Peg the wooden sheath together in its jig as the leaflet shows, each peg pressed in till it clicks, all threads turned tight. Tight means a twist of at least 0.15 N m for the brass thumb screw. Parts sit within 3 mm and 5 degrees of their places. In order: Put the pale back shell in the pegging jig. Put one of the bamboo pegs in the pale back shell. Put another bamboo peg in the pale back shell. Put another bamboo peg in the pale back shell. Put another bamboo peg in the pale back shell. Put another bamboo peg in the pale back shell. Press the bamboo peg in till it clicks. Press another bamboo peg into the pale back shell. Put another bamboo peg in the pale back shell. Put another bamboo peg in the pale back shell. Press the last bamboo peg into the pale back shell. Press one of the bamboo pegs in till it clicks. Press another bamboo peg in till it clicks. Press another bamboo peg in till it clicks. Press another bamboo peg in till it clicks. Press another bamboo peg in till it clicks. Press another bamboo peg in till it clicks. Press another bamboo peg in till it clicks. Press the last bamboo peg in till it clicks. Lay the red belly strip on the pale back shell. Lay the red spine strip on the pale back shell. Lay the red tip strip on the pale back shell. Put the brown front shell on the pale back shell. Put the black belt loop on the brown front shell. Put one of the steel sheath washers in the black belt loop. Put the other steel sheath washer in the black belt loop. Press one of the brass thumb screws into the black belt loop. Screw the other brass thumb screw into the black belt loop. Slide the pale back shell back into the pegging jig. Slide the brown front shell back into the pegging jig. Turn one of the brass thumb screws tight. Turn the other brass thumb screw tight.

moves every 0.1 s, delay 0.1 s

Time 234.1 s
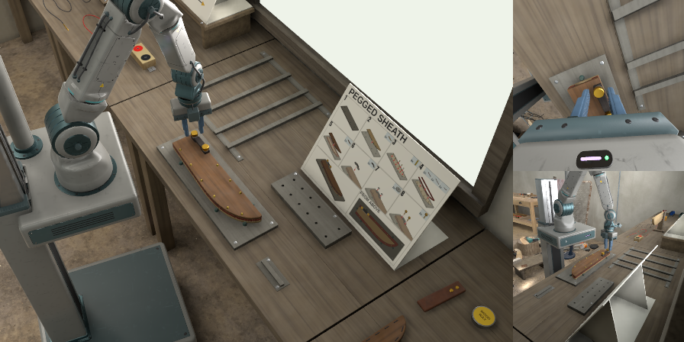C549 R443835578500600500593500537033e426696546

R500500500500446499500
R500500500500446500500
R500500499499446500500
R500500499500446500500
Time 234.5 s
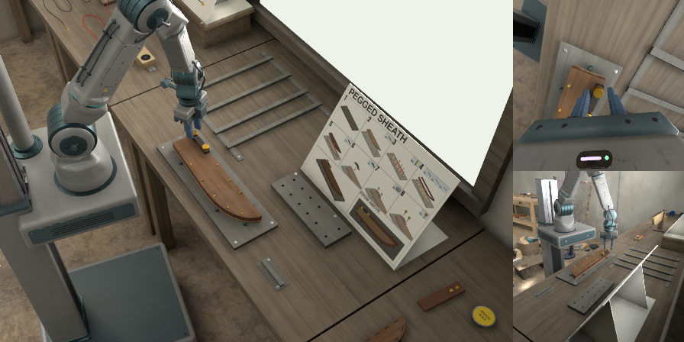C549 R443835578500600500540500592033e431698540

R500500500500446500500
R500500500500446500500
R500500500500446499500
R500500500500446500500
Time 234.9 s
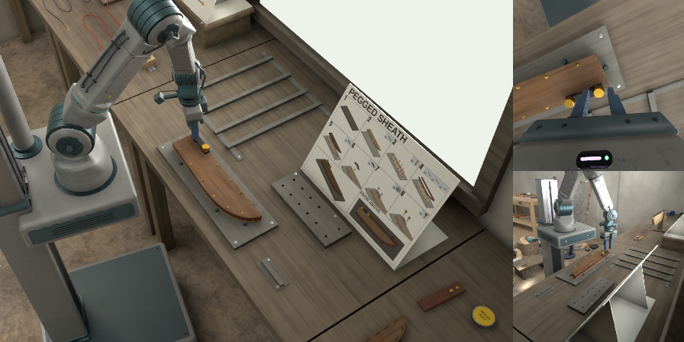C549 R443835578500600500463500593033e437701533

R500500499500450500500
R500500499500468500500
R499500500500487500500
hold
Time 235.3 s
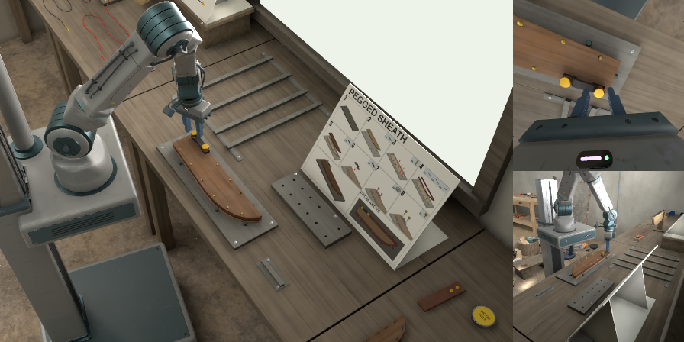C549 R443835578500600500414500551033e442704527

hold
R501502500500501500493
R500503500500500500467
R500502500
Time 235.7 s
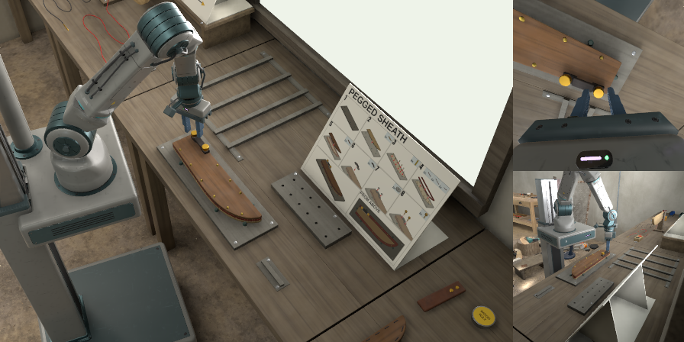C549 R443835578500600500413500549029e442704527

hold
hold
R500501500500504500500
R500502500500523500500
R500502500500545500500
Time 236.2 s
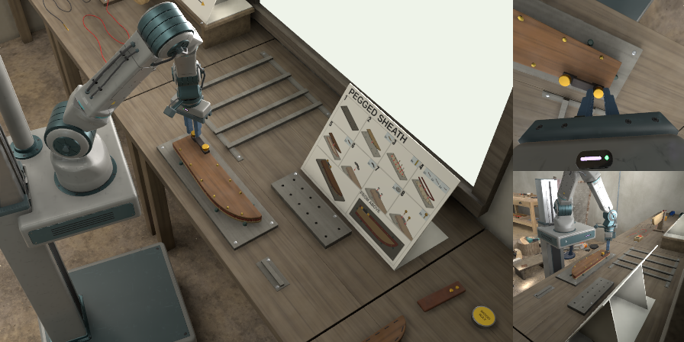C549 R443835578500600500414500551018e442704527

R500502500500556500500
R500502500500558500500
R500502500500558500500
R500502500500559500500
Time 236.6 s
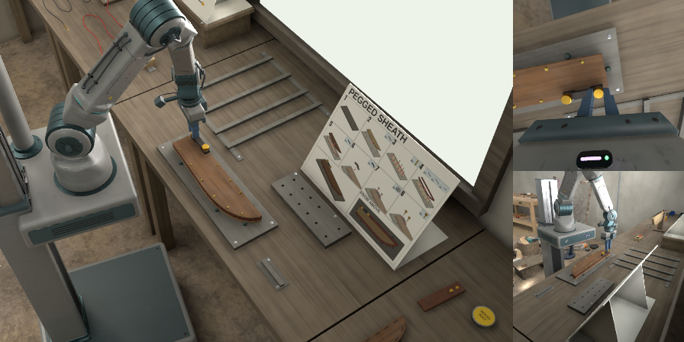C549 R443835578500600500467500594018e437701534

R500502500500559500500
R500502500500559500500
R500502500501559501500
R500502500501558501500
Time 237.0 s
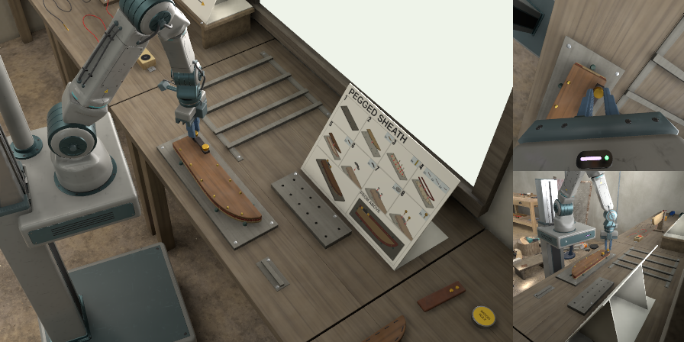C549 R443835578500600500547500588018e431698541

R500502500500558500500
R500502500499559500500
R500502499500559501500
R500502499500558501500
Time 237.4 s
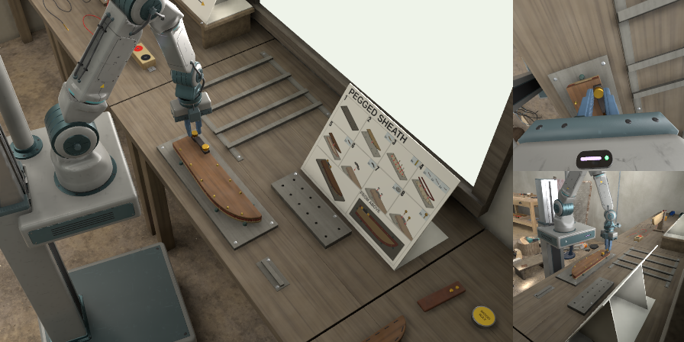C549 R443835578500600500597500525018e425696547

R500502499500558501500
R500502499500559501500
R500502499500559500500
R500502499500559501500
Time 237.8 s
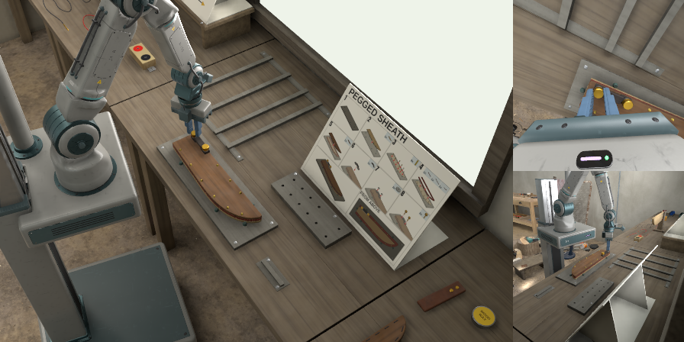C549 R443835578500600501584500446018e421695552

R500502499500559501500
R500502499500558501500
R500502499500558500500
R500502499500559501500
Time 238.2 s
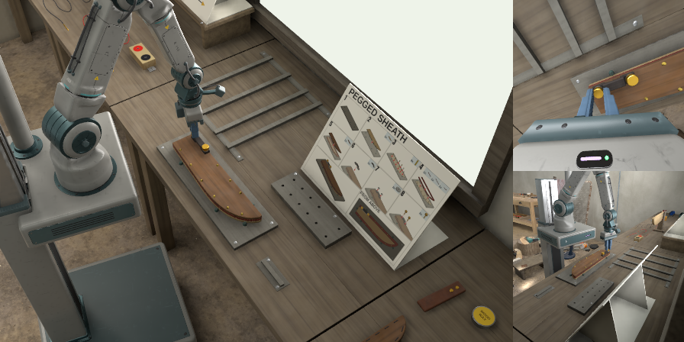C549 R443835578500600501517501401018e416695557

R500502500500559501500
R500502500500559501500
R500502500499558500500
R500502500499558500500
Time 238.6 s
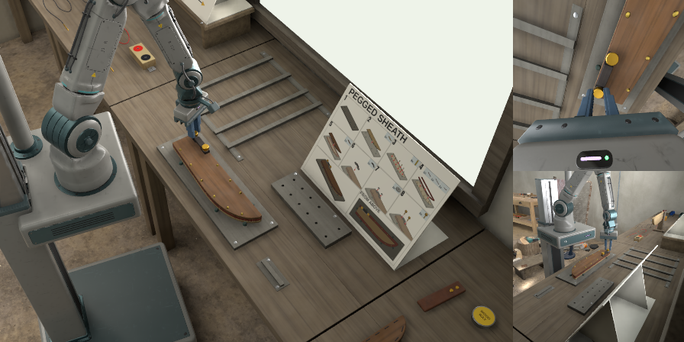C549 R443835578500600501439500421018e412696563

R500502500500558500500
R500502500500559500500
R500502500500559501500
R500502500500559501500
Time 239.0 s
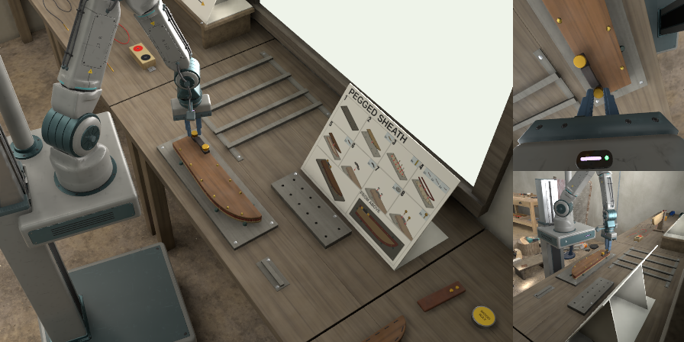C549 R443835578500600500400500491018e406697569

R500502500500558500500
R500502500500555500512
R500502500500536500500
hold
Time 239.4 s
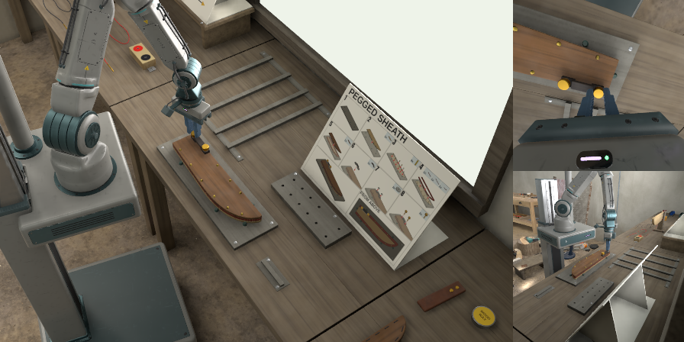C549 R443835578500600501425500566026e400699576

hold
R500500500500496500503
R500499500500477500500
R500499500500457500500
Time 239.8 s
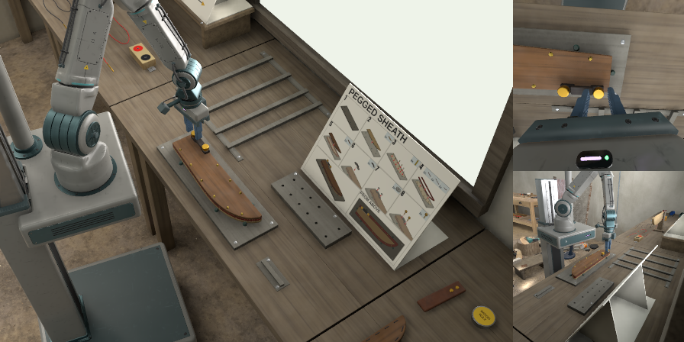C549 R443836578500600501432500574033e400700577

R500498499500445499500
R501498500500442499500
R500498500500442500500
R500499500500443500500
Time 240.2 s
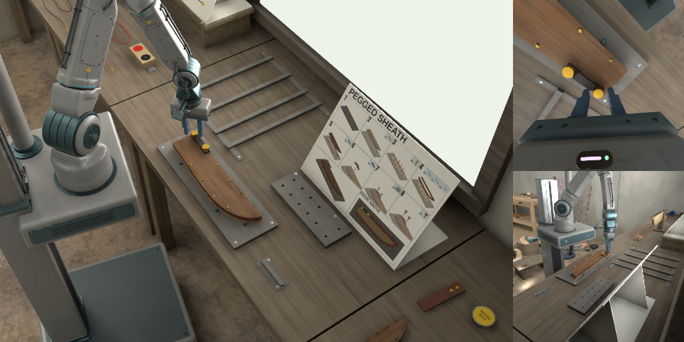C549 R443835578500600500401500512033e404697571

R500500500500443499500
R500500500500443499500
R500500500500443500500
R500500499500443500500
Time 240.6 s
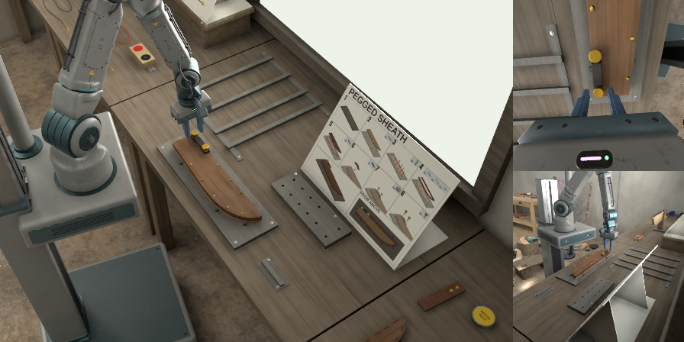C549 R443835578501600500424501435033e410696565

R501500500500442500500
R500500500500442500500
R500500500500443500500
R500500500500443499500
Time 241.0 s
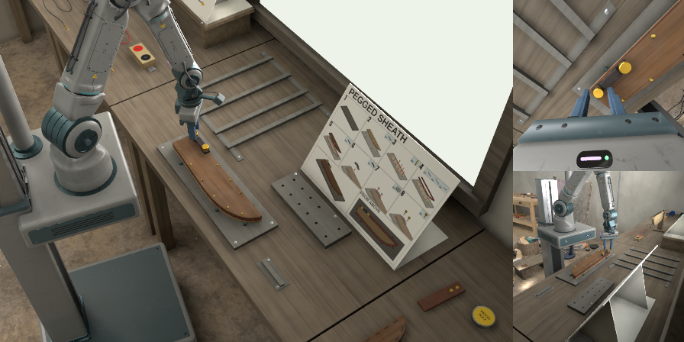C549 R443835578500600500496500400033e415695559

R500499500500443499500
R500500500500443500500
R500500500499443500500
R500500500499443500500
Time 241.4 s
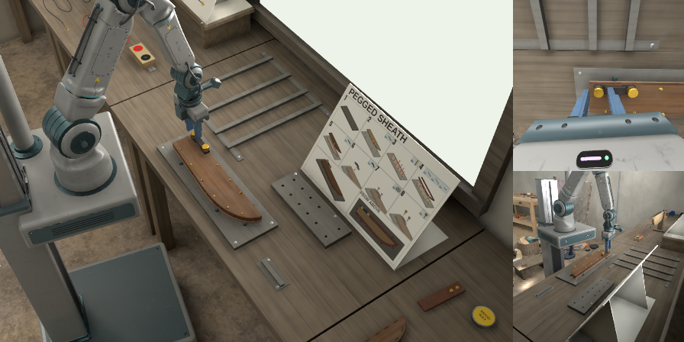C549 R443835578500600501571500430033e419695554

R499500500500443500500
R500500500500443500500
R500500500500443500500
R500500500500443499500
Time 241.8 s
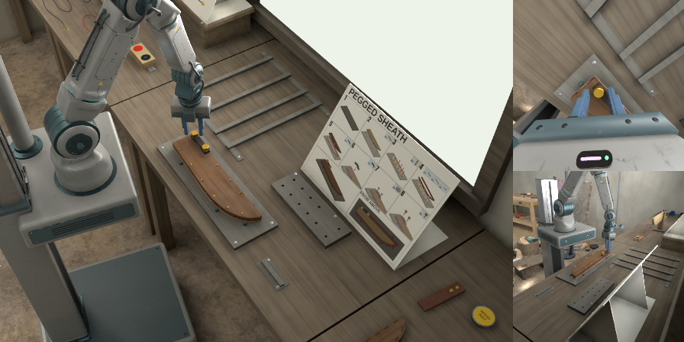C549 R443835578500600500600500504033e424695549

R500500500500443500500
R500500499500443500500
R500500500500443500500
R500500500500443500500
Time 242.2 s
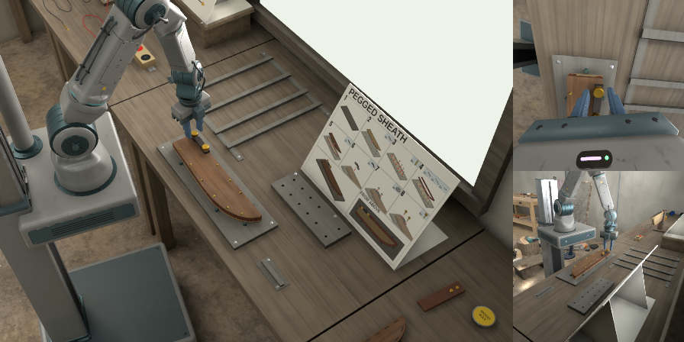C549 R443835578500600500565500576033e429697542

R500500500500443500500
R500500499500442500500
R500500499500442500500
R500500500500443500500
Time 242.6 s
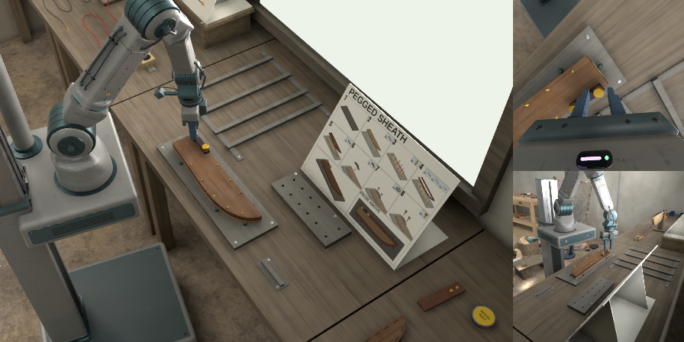C549 R443835578500600500487500599033e435700535

R500500500500443500500
R500500500500446500500
R500500499501466500500
R500500500501487500500
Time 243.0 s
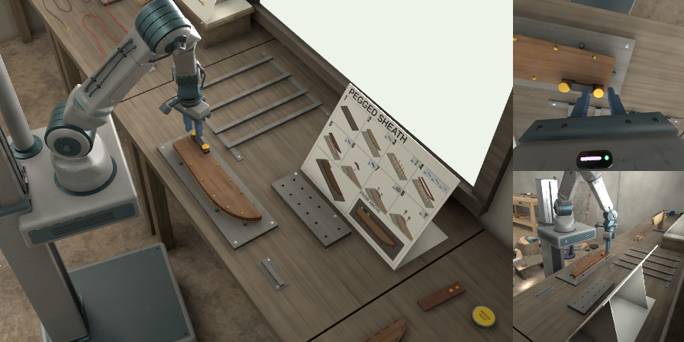C549 R443835578500600500419500559033e441704528

R499500500500498500500
hold
R500501500500500500493
R500501500
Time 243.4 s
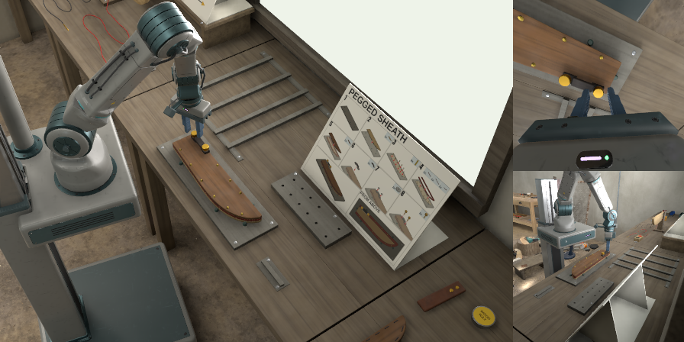C549 R443835578500600500413500549033e442704527

R499502500
hold
R500501500
hold
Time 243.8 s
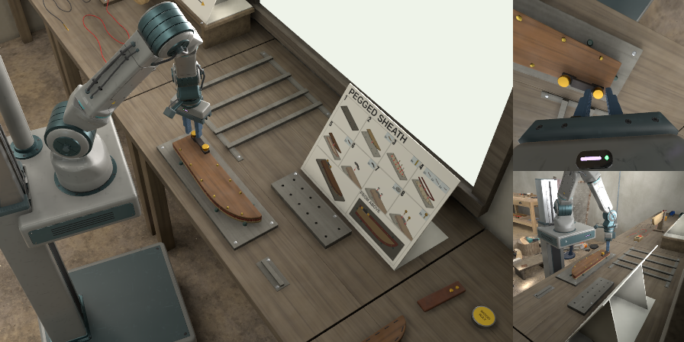C549 R443836578500600500413500549026e442705528

R500500500500500500474
hold
hold
hold
R500500500500513500500
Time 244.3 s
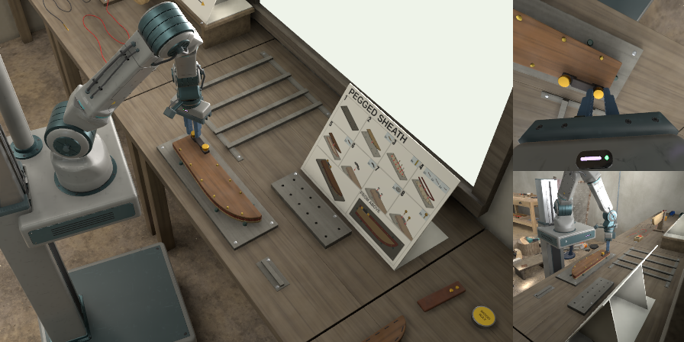C549 R443836578500600500413500549018e442705528

R500500500500535500500
R500500500500551500500
R500500500500557500500
R500500500500557500500
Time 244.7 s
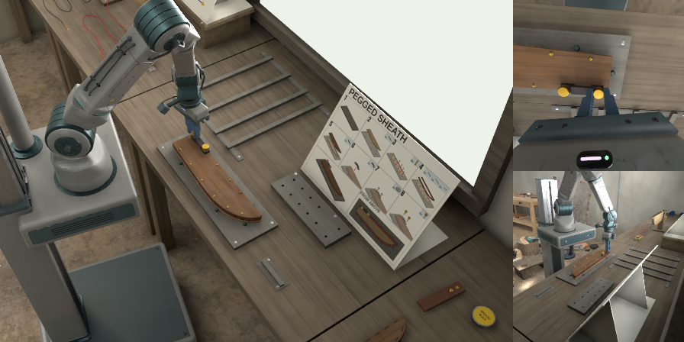C549 R443836578500600500441500580018e439702531

R500500500500557500500
R500500500500558501500
R500500500500558501500
R501500500500557500500
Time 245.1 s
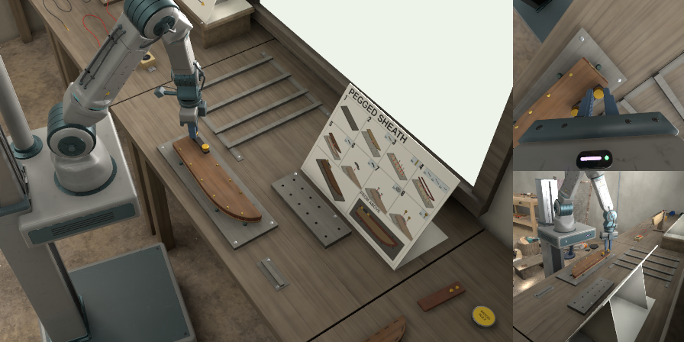C549 R443836578500600500519500598018e433699538

R501500500500557500500
R501500500500558500500
R500500500500558500500
R500500500500557500500
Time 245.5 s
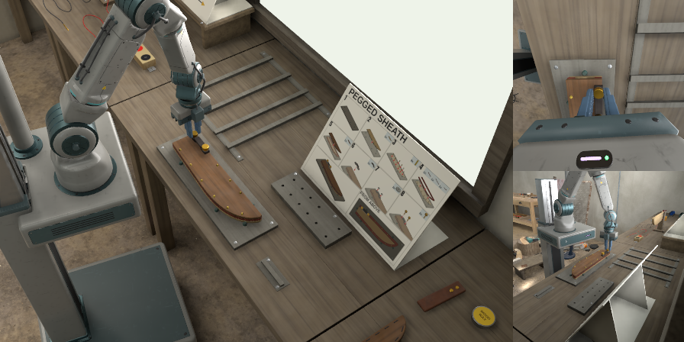C549 R443836578500600501585500553018e428697545

R500500500500557501500
R500500500500557501500
R500500499500557501500
R500500499500557500500
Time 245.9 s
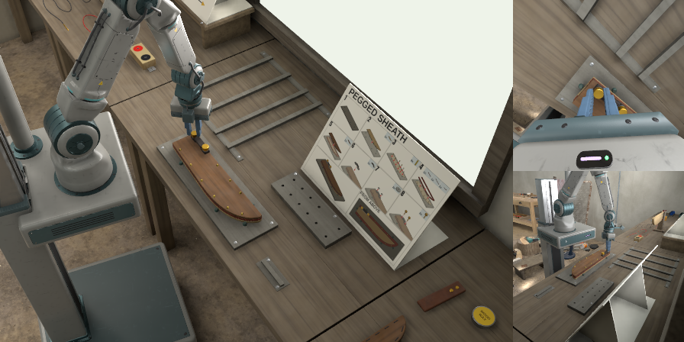C549 R443836578500600501596500473018e423696551

R500500499500558501500
R500501499500558501500
R500501500500557501500
R500501500500557500500
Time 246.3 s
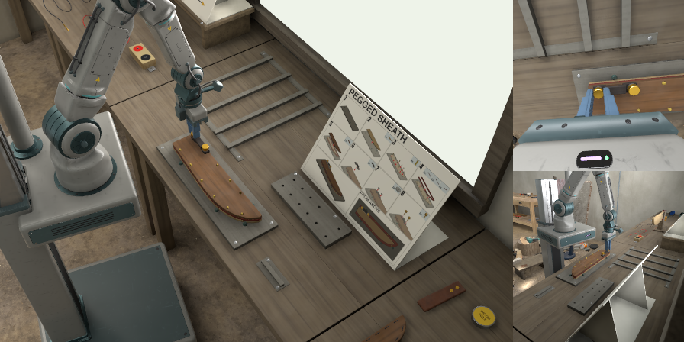C549 R443836578500600501545501411019e418695556

R499501500500557500500
R499501500500557501500
R499501500500557501500
R499501500500557501500
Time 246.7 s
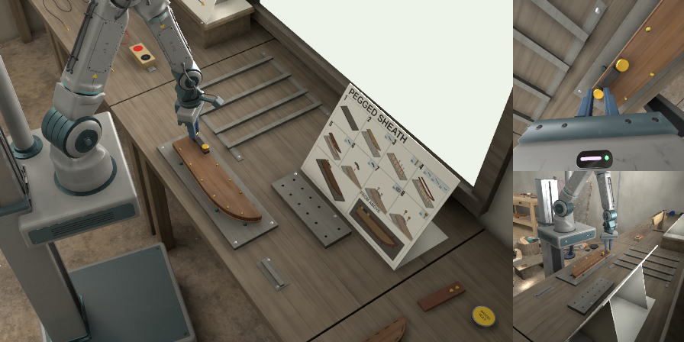C549 R443836578500600500465500406019e414696561

R499501500500557500500
R500501501500557500500
R500501501500557501500
R500501501500557501500
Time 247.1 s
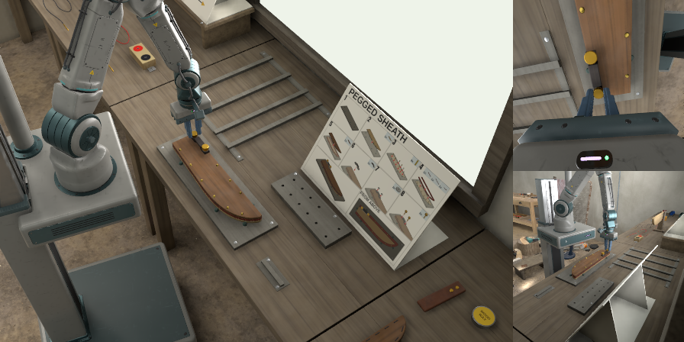C549 R443836578500600500407500462019e408697567

R500501500500557500500
R500501500500557500500
R500501500500558500500
R500501500500546501500
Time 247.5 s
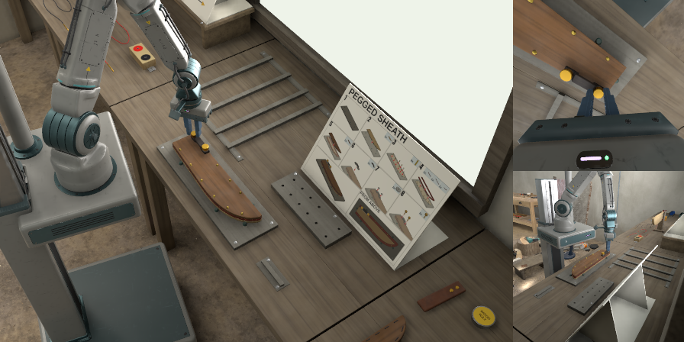C549 R443836578500600501409500542019e403699574

R500501500500523500500
hold
hold
R499502499499506501500
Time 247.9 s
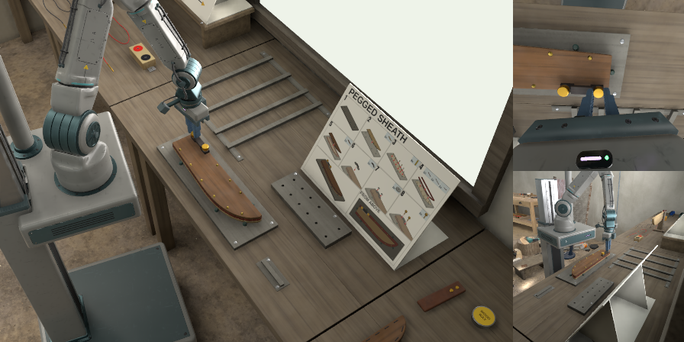C549 R443836578500600501434500575018e399700577

R499502499499512501500
R499501500500510500500
hold
hold
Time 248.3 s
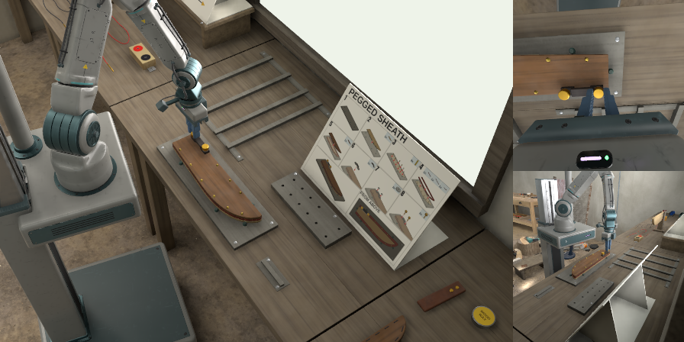C549 R443836578500600500443500582018e398701578

R499502500500499500515
hold
R500501500
hold
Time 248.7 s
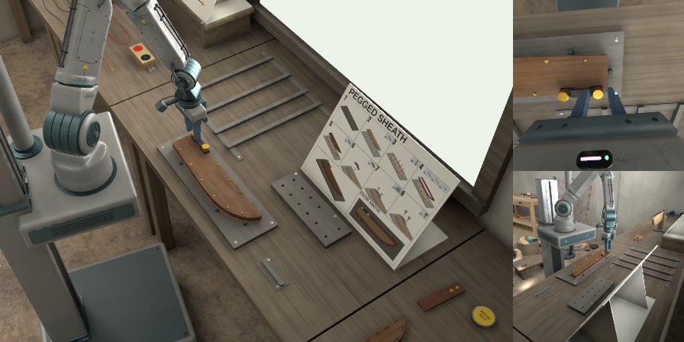C549 R443836578500600501443500582033e399701578

hold
hold
R500499499500482500500
R500499499500463500500
R500498499500454500500
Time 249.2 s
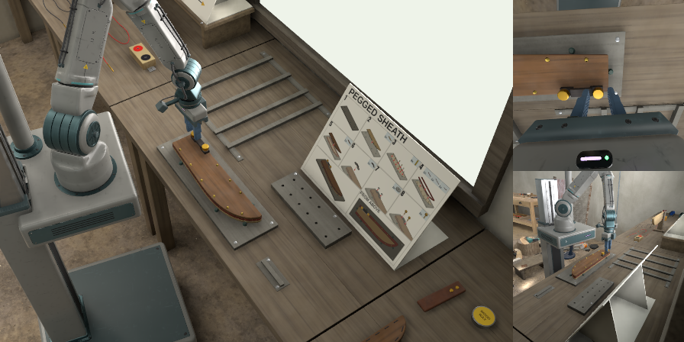C549 R443836578500600501436500577033e399700577

R500498500500454500500
R500498501500454500500
R500500500500454500500
R501500500500454499500
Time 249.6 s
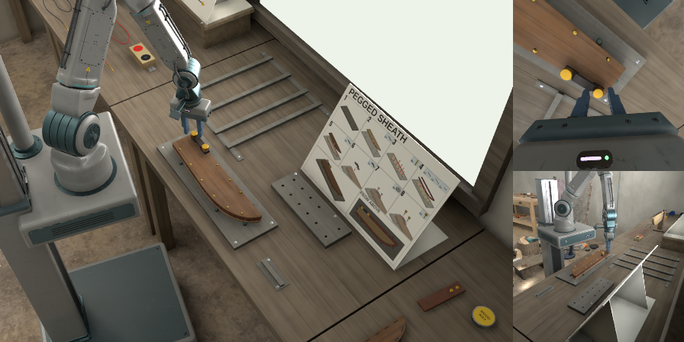C549 R443835578500600500402500522033e404698572

R500500500500454499500
R500500500500454500500
R500500499500457500500
R501499500500473500500
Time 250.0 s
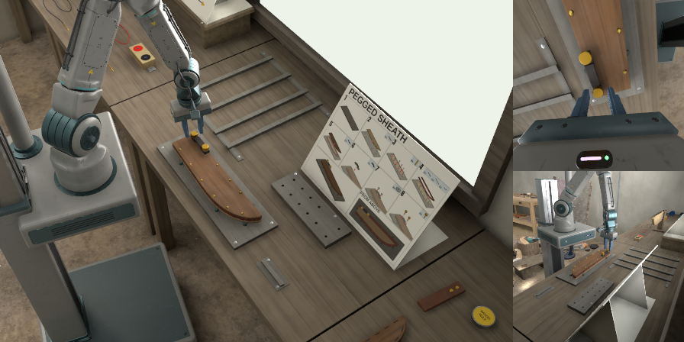C549 R443836578500600500410500457033e408696567

R500499500500490500500
hold
hold
R500502499500500500493
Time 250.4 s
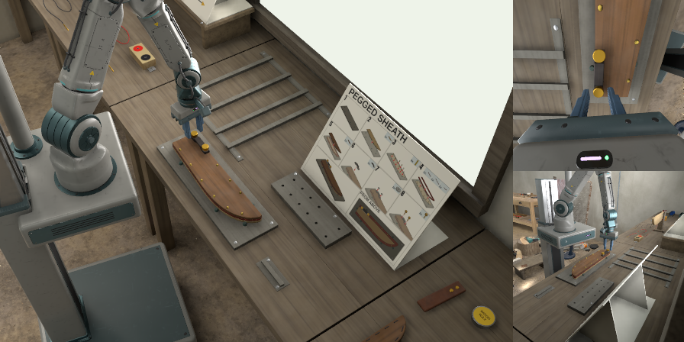C549 R443835578500600500423500436033e410696565

R500504499500500500467
hold
hold
hold
hold
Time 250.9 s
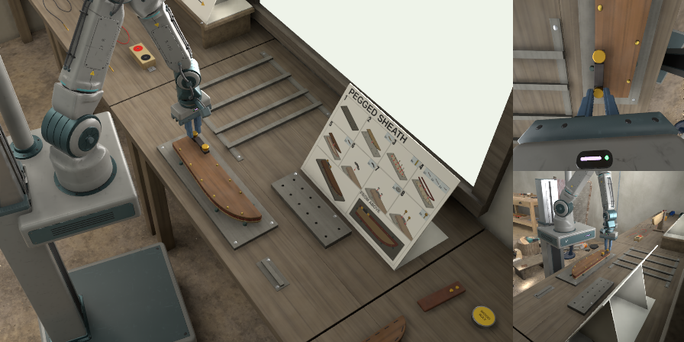C549 R443836578500600501423500436018e410696565

hold
R501504500
R501506500
R501508500
R500510500
hold
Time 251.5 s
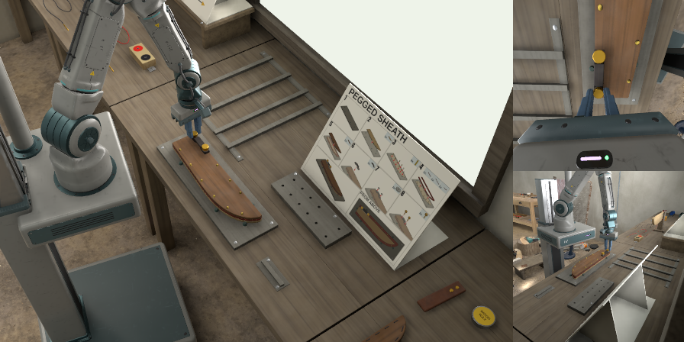C549 R443836578500600501423500436019e411696565

R500507500
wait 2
R500503500
R500501500500503500500
R500500500500516500500
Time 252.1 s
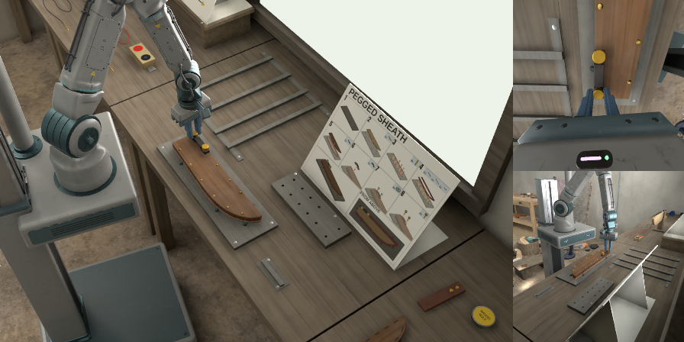C549 R443837578500600501423500436019e411697565

R500500500500528500500
R500501500500522500500
R500501500500510500516
hold
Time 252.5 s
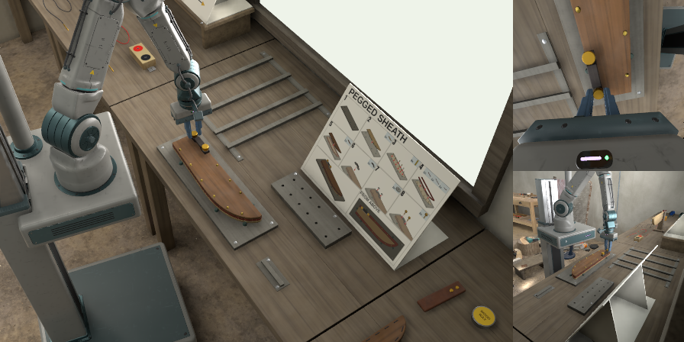C549 R443837578500600500409500458019e409697567

hold
hold
hold
hold
R506500491500492500500
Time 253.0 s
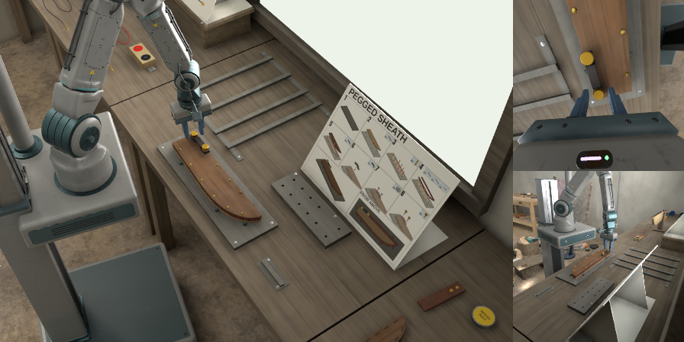C549 R443837578500600500408500460035e409697568

R512500481500485500500
R517500475500481500500
R517500475500481500500
R515500478500482500500
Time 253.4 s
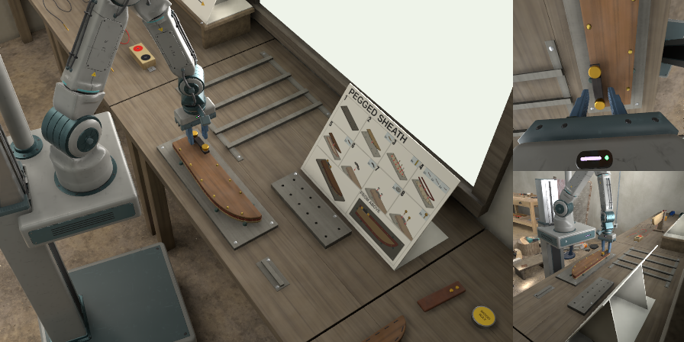C549 R447837572500600500416500445035e414697563

R512500481500485500500
R507500488500491500500
hold
R500500500
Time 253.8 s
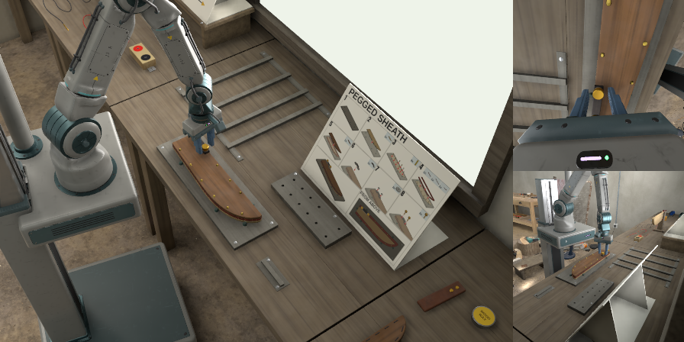C549 R452837564500600501430500429035e420696557

hold
R501500500500500500491
R501499500
R501499499500500500474
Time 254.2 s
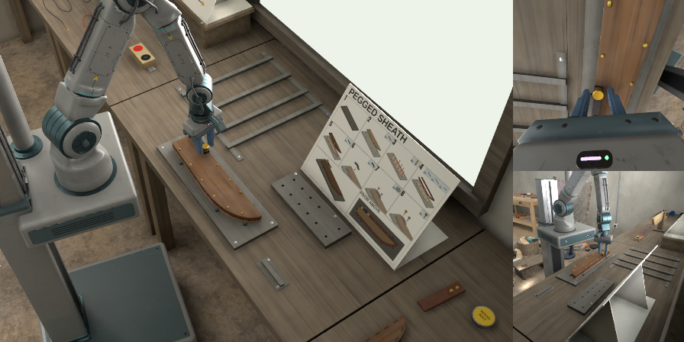C549 R452837564500600501430500429026e420696557

R500499499
hold
hold
R500499500500503500500
R500499500500516500500
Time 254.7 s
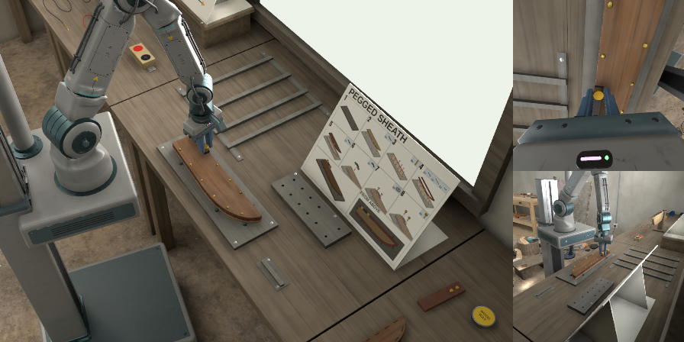C549 R452837564500600501430500429019e420696556

R500499500500529500500
R500500500500524500500
R500500500
hold
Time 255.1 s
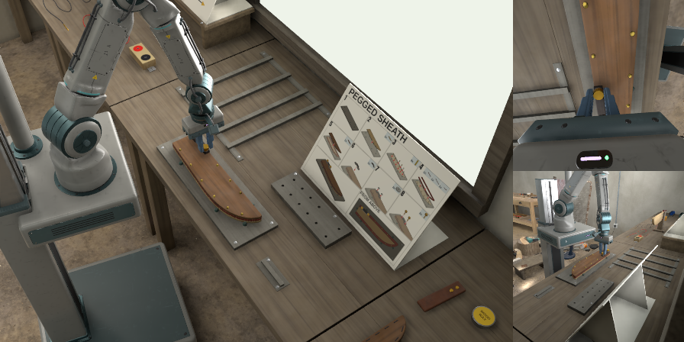C549 R452837564500600500413500451019e418697559

hold
R500500500500507500500
R500500500500512500500
R500500500500510500500
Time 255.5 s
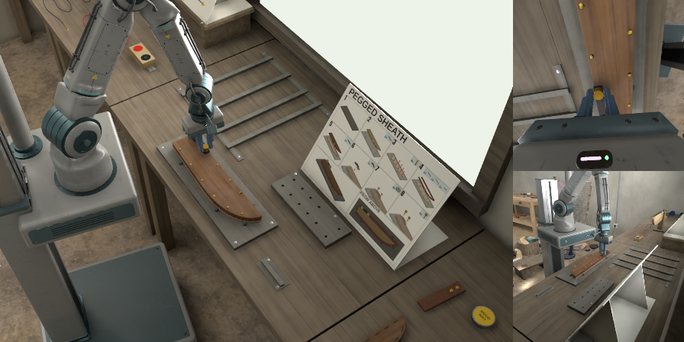C549 R452837564500600501411500455019e418697559

hold
hold
R500500500500500500516
hold
hold
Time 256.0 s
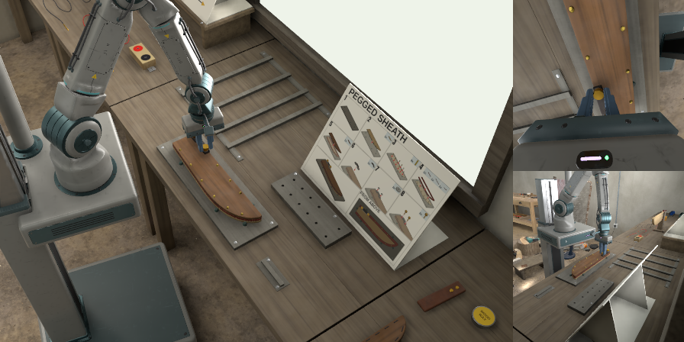C549 R452837564500600500407500463019e418697560

hold
hold
hold
R500498500
R500488500
